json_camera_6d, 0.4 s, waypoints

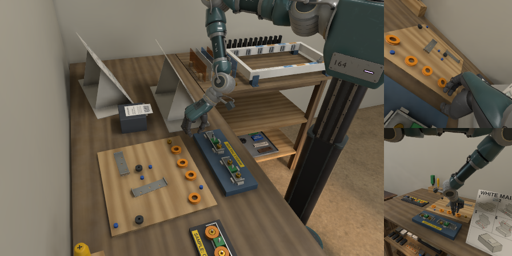R 11 15 1088, -5 76 65, -94 19 -29, 23, tips 15 28 124, 24 66 126, 7 66 126, -10 41 65, -22 39 59. Base. Camera 754, 4 -80 -60
{"arm": {"position": [0.011, 0.015, 1.088], "rotation": [0.345, 0.622, -0.703, -0.937, 0.187, -0.295], "gripper": 0.023, "thumb": [0.015, 0.028, 0.124], "index": [0.024, 0.066, 0.126], "middle": [0.007, 0.066, 0.126], "ring": [-0.010, 0.041, 0.065], "little": [-0.022, 0.039, 0.059]}, "base": [0.000, 0.000, 0.000]}

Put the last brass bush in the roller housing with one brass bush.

{"arm": {"position": [-0.086, 0.015, 1.111], "rotation": [0.339, 0.685, -0.645, -0.937, 0.182, -0.299], "gripper": 0.022, "thumb": [0.015, 0.028, 0.124], "index": [0.024, 0.066, 0.126], "middle": [0.006, 0.065, 0.125], "ring": [-0.010, 0.040, 0.066], "little": [-0.021, 0.039, 0.059]}, "base": [0.000, 0.000, 0.000]}
